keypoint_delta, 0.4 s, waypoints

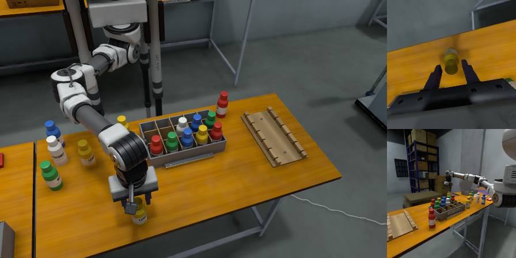R -109 710 375, 0 100 0, -94 0 -33, 48. Base. Camera 824, 5 73 68, 100 -6 0

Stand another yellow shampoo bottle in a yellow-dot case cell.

R501507500476499491525499509 B500500500
